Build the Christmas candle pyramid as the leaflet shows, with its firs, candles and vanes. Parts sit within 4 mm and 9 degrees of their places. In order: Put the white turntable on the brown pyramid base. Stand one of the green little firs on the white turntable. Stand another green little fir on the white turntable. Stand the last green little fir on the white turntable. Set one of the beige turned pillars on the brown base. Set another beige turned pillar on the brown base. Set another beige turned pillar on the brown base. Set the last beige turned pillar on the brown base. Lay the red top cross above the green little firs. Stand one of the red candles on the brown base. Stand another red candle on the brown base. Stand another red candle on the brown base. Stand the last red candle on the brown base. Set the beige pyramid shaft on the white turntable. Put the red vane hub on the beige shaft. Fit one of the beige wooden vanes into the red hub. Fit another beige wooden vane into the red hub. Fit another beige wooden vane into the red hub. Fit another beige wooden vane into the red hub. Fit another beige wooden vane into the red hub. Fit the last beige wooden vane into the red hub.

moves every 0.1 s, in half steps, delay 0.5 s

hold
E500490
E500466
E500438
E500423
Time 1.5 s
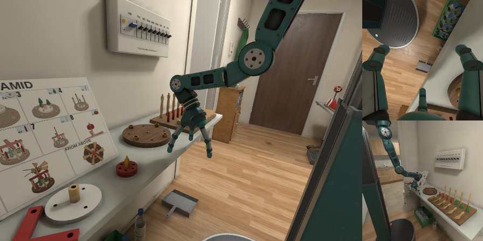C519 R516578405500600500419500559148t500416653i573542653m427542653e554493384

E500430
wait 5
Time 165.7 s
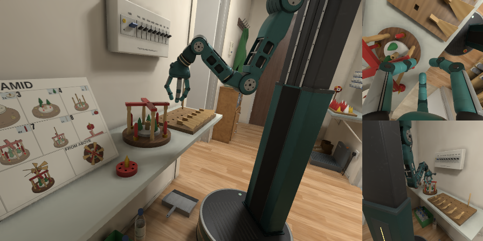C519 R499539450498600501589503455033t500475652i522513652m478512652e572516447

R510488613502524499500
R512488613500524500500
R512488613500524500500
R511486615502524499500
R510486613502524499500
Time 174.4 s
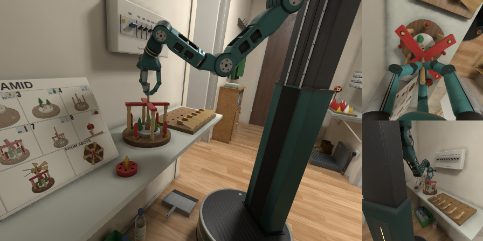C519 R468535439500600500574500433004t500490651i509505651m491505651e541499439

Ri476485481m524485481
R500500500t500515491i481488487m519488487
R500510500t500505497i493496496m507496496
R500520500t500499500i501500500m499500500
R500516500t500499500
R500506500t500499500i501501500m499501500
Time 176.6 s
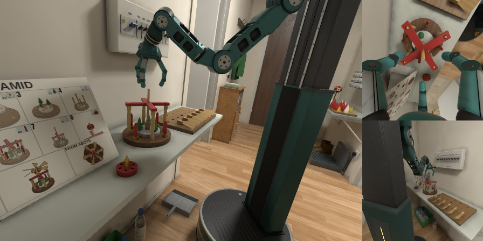C519 R468522436500600500579500438096t500444653i548528653m451528653e539497438

R489526404498446501500
R490524413498450501500
R492518431498462501500
R495514452498474501500
R499508477
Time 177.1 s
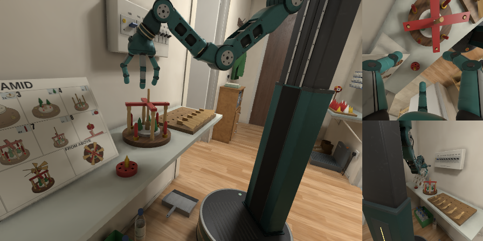C519 R465522411501600501598499480098t500443653i549528653m450529653e537493429

R499502494498496501500
hold
hold
hold
R500508500e503510501
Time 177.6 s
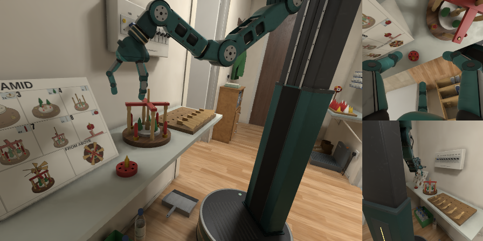C519 R463527393501600501599499515098t500443653i549528653m450529653e537489422

R500520500e503522501
R500534500e501536502
R500544500e501544502
R500554500e503550501
R500556500e503550501
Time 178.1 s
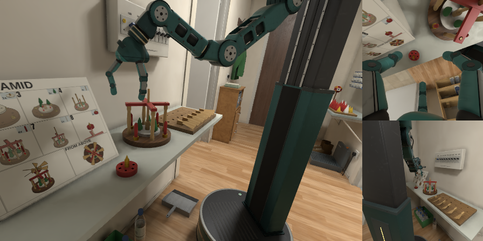C519 R463527393500600500599500516098t500443653i549528653m450529653e537489422

R500554500e503550501
R500546500e503548501
R500546500e503548501
R500546500e503548501
R500548500e503548501
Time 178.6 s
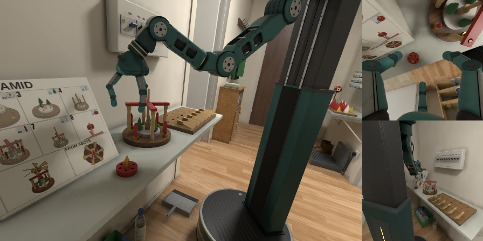C519 R463538393500600500599500516098t500443653i549528653m450529653e537499422

R500546500e501546502
R500544500e501546502
R500542500e500546500
R500534500e500544500
R500522500e500532500
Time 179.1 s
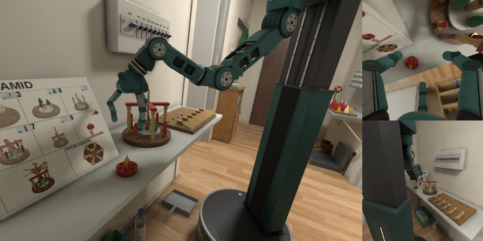C519 R463551393500600500599500516098t500443653i549528653m450529653e537511423

hold
hold
R500500500
hold
hold
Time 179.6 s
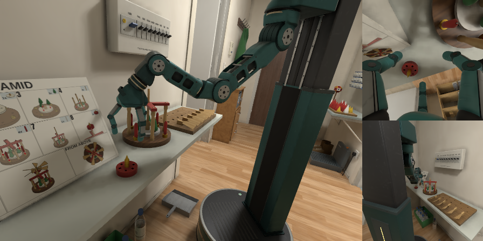C519 R463561393500600500599500516098t500443653i549528653m450529653e537523422

R500488476500496500500
R501474447500492500500
R503468420499488503500
R505480411499488503500
R505512426500490500500
R502542449500492500500
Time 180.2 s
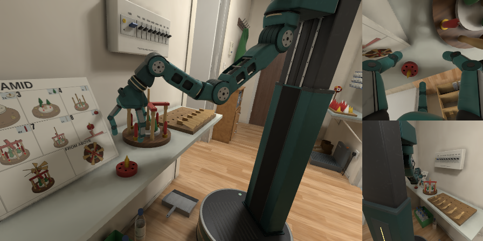C519 R463562393500600500599500516098t500443653i549528653m450529653e537525422

R500556476
R500550491
R501530497
hold
hold
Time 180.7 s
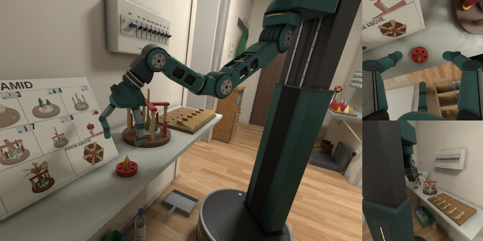C519 R463557376499600500597501524098t500443653i549528653m450529653e535516413

hold
R501522502t500503500i498499500m502499500
R502544499t500509500i493496500m507496500
R502556499t500512500i490494500m510494500
R502550499t500511500i490494500m510494500
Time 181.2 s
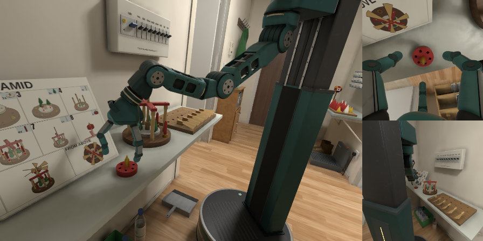C519 R464567371500600500597500526098t500443653i549528653m450529653e536517412

R500548500500500500500t500512500i490494500m510494500
R500542500t500503499i496498499m504498499
R500524500t500513497i483490496m517490496
Rt500503500i497498500m503498500
Rt500507499i492495498m508495498
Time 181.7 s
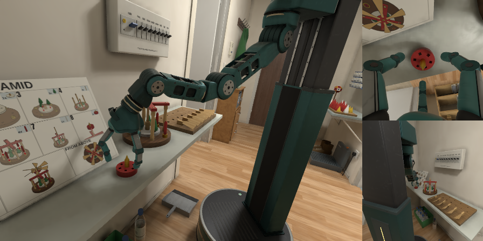C519 R464575371500600500597500526084t500451653i544525653m456526653e536517412

R500500500t500516496i480489493m519489494
Rt500523492i472484487m528484488
Rt500520493i475486490m524486490
Rt500517495i478487492m521488492
Rt500516495i480489493m519489493
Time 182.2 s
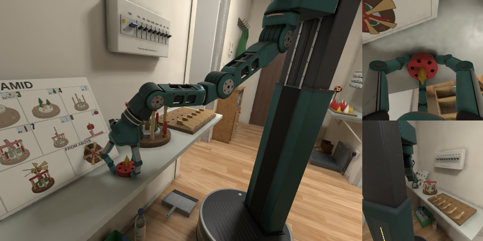C519 R464583371500600500597500526063t500461652i534520652m465520652e536517411

Rt500515496i481489494m518489494
Rt500514496i482490494
Rm517490494
R500498500
R500484500i483490495m517490495
R500470500
R500460500
R501454502
R501438502
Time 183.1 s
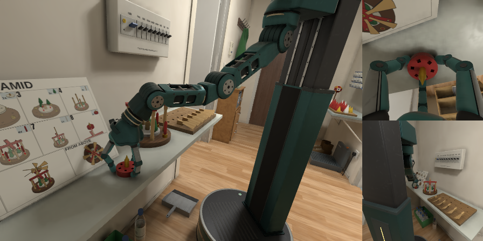C519 R464583371500600500597500526061t500462652i533519652m466519652e536517412

R500422504499504498500
R500406509499506498500
R499404513500510500500
R501426522502516499500
R502458530502522499500
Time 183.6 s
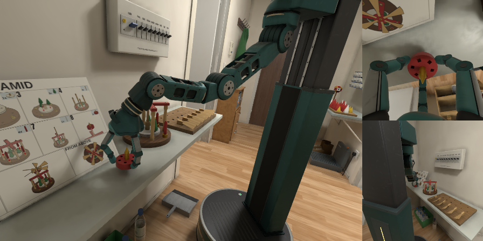C519 R464574371500600500597500526061t500462652i533519652m466519652e537518412

R502502539502528499500
R503542547502534499500
R501568548499536498500
R502578545500534500500
R502568534500526500500
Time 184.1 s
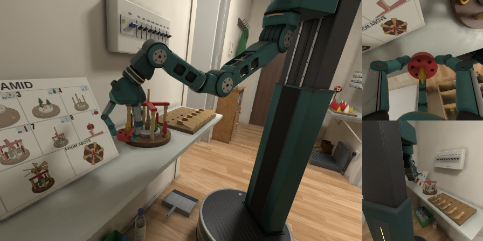C519 R464553375500600500599500517061t500462652i533519652m466519652e535515412

R501550523500518500500
R501524513
hold
hold
hold
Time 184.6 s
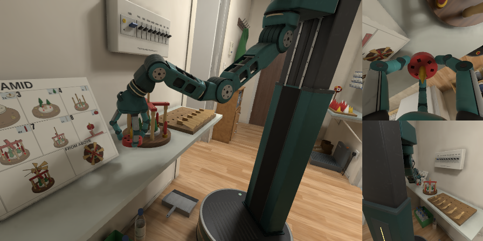C519 R465566386500600500599500487061t500462652i533519652m466519652e537522416

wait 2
R500498500
R500492500e499490498
R500480500e499480498
R500470500e499468498
R500462500e499462498
R500454500e499456498
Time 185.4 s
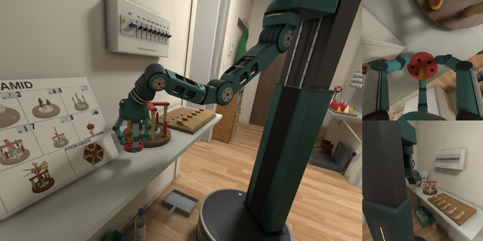C519 R465571388500600499598500482061t500462652i533519652m466519652e539524418

R500446500e499454498
R500444500e499454498
R500452500e499456498
R500458500e499458498
R500462500e500458500
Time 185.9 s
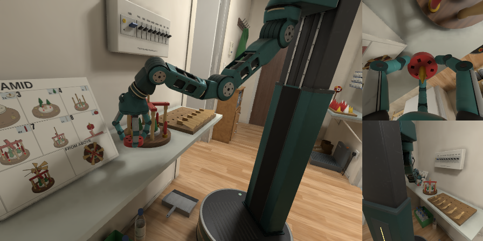C519 R465565388500600500598500482061t500462652i533519652m466519652e539518418

R501460502e502458499
R501456502e500456500
R500456500e500456500
R500456500e499456498
R500456500e499456498
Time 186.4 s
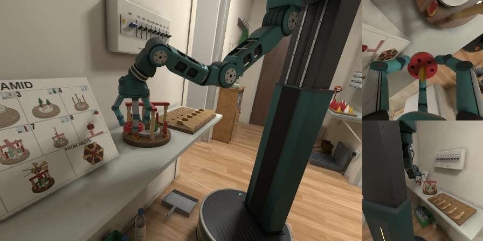C519 R465552388500600499598500482061t500462652i533519652m466519652e538507418

R500456500e500456500
R500456500e500456500
R502456499e502456499
R502456499e502456499
R500458500e500456500
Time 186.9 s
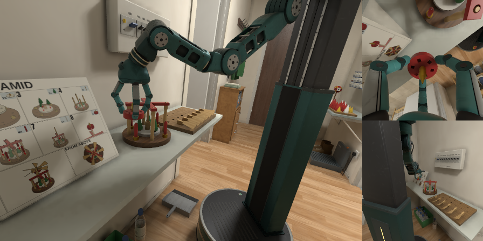C519 R465542388500600499598500482061t500462652i533519652m466519652e538495418

R500456500e499456498
R500456500e500456500
R500456500e500456500
R500456500e500456500
R501458502e500456500
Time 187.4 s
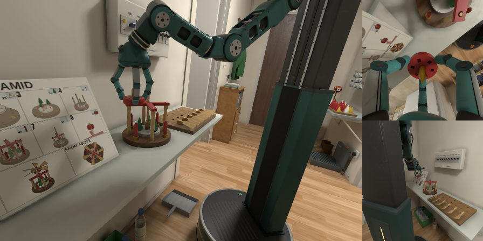C519 R465529388500600499598500482061t500462652i533519652m466519652e538484418

R500458500e500456500
R500466500e500458500
R500474500e502466499
R501484502e502480499
hold
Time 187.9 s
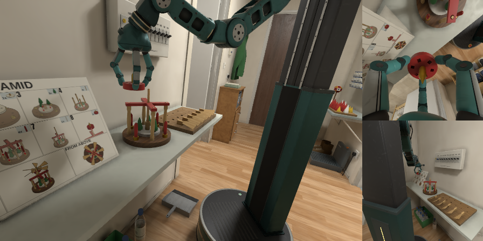C519 R465518388500600499598500482061t500462652i533519652m466519652e538472418

hold
R501492528500506500500
R503484557500512500500
R508478588500518500500
R509476605500520500500
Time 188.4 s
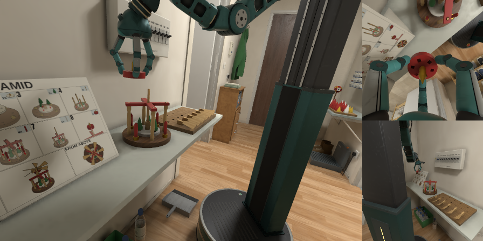C519 R465510388500600500598500482061t500462652i533519652m466519652e539463418

R511480615502522499500
R510490613502522499500
R508516599501520497500
R506542580501518497500
R503566553502512499500
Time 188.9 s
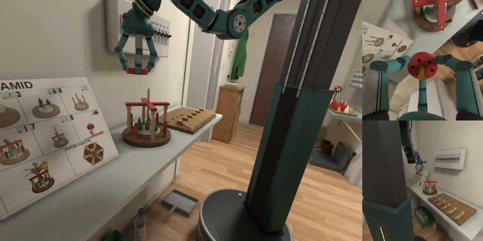C519 R466507398500600499597500475061t500462652i533519652m466519652e540467423

R501578528i484489495m516490495
R502568510500502500500
R501546502
R500524500
hold
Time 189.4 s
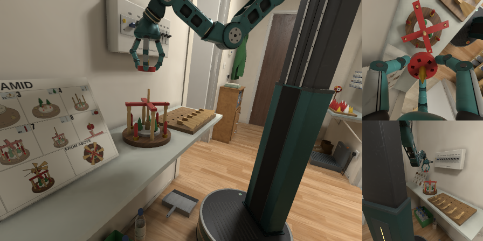C519 R468509425500600499590499457061t500462652i533519652m466519652e543474435

hold
hold
Ri484489495
R499498503i484489495
R500498520i484489495
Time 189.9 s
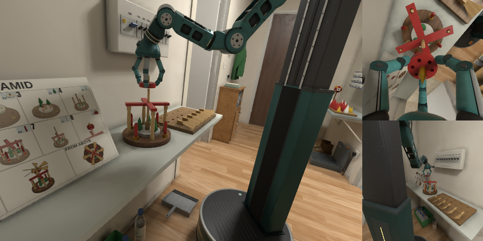C519 R468523429501600500589499455061t500462652i533519652m466519652e547477438

R499500538i484489495
R499502548i484489495
R499502544i484489495
R499510529501500502500i484489495
R500518511i484489495
R500520500i484489495
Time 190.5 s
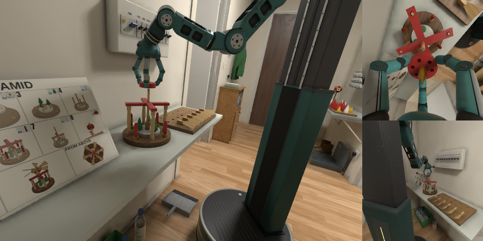C519 R468523432500600500589500455061t500462652i533519652m466519652e547477438

R501516497i484489495
Ri484489495
Ri484489495
Ri484489495
Ri484489495
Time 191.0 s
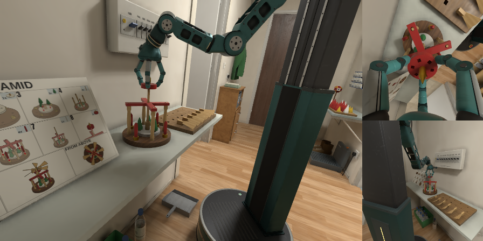C519 R468526439500600500589500455061t500462652i533519652m466519652e548479442

R500502500t500510498i488492497m512493497
R500508500t500504499i496497499m504497499
R500512500t500499500i501500500m499500500
R500510500t500499500m499501500
Rt500498500i501501500m499501500
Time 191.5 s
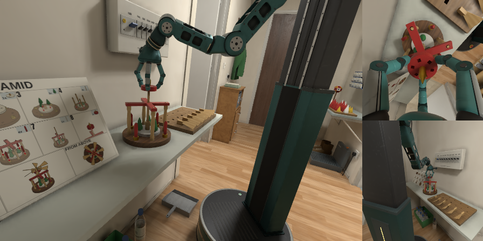C519 R468527439500600500589500455061t500462652i533519652m466519652e549479442

Rt500498500i502501500m498501500
Rt500494500i505503500m495503500
Rt500489500i510506500m490506500
R500496500t500486500i513508500m487507500
R500480500t500489500
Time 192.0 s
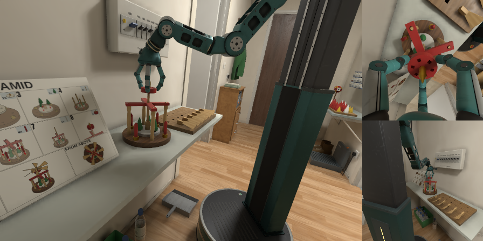C519 R468530439500600500589500455065t500460652i535520652m465520652e549479442

R500462500
R498450501m498501500
R500448500
R500452500
R500460500
R500476500
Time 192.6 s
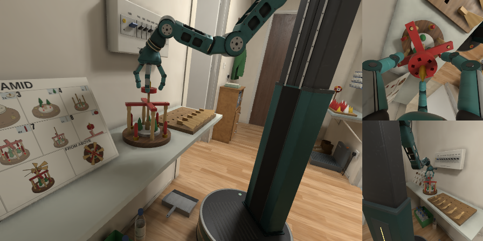C519 R468528439500600500589500455093t500445652i547527652m453527652e549479442

hold
hold
R500500500
R503500503500502500500t500504500i497498500m503498500
R520506511501512502500t500509500i492496500m508496500
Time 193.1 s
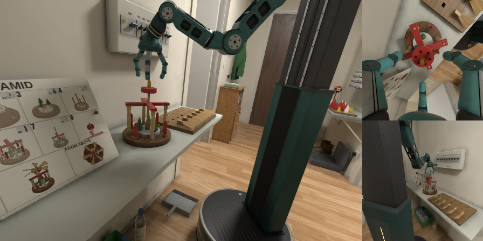C519 R468516439499600500589501455098t500443652i549529652m451528652e547478442

R541514524502524504500t500512500i489494500m511494500
R562528536501540506500t500512500i489494500m511494500
R574538549501552508500t500511500i490494500m510494500
R577548556502560510500t500511500i490494500m510494500
R570552555502562510500t500512500i490494500m510494500
R559556551500564511500t500512500i490494500m510494500
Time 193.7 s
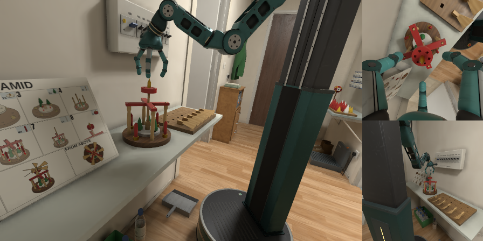C519 R469515440499600500589501454095t500445652i548528652m452528652e548478442

R547556547500564511500t500504500i496498500m504498500
R541556543498564510500t500507498i490494497m510494497
R538556542496564511500t500502500i499499500m501499500
R536558543496564511500t500503501i497498501m503498501
R535562541496564511500t500509497i489494496m511494496
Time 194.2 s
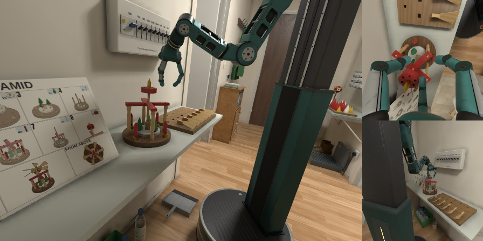C519 R487525452492600503557507418055t500465652i531518652m469518652e565488446

R535572541495564513500t500501501i500500501m500500501
R534584538495560513500t500499501i501501501m499501501
R524596531496546511500
R515598520498530510500t500498500
R508582509499516507500
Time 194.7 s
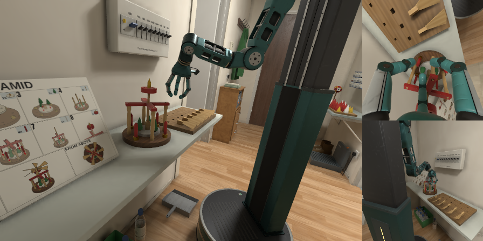C519 R498540464485599507501508400038t500473652i524514652m477514652e573491448

R503556503
R500530500
R500510500500500500500
hold
R500498500
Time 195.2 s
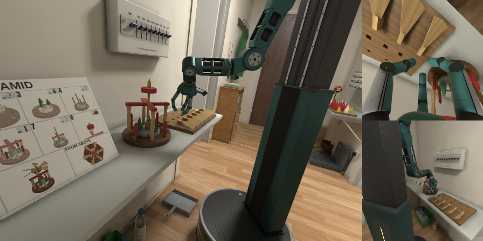C519 R506563473479597512456501410035t500475653i522513653m478513652e574491450

R500500500t500502500i497498500m503499500
R500510500t500504500i495497500m504497500
R500522500498502501500t500504500
R500526500t500504500i495497500m505497500
R500522500t500504500i495497500m505497500
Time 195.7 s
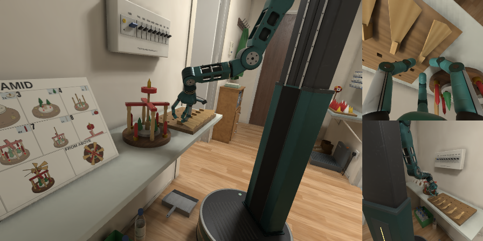C519 R506571473478597512454501411035t500474652i522513653m478513653e572490451

R500512500t500504500i495497500m505497500
R500504500t500502500i495497500m505497500
Rt500499500i495497500m505497500
Ri495497500m505497500
Ri494497499m505497499
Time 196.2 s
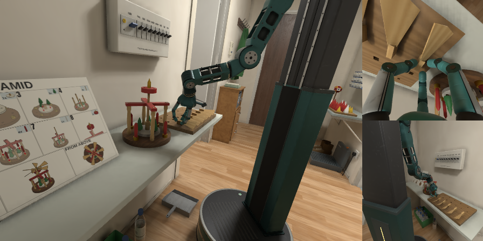C519 R506575473478597512453500412024t500479652i517510653m483510653e570490451

Ri494496499m505497499
Ri494497499m505497500
hold
Rt500504499i496498498m503498498
Rt500509497i491495494m508495494
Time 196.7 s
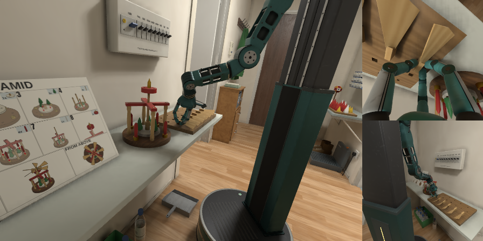C519 R506576473478597512453500412015t500479653i511507653m489506653e569490451

Rt500512495i486492490m513493490
R500498500t500512495
R500484500t500513495i486492491m513492492
R500466500t500512495
R499452498500498500500
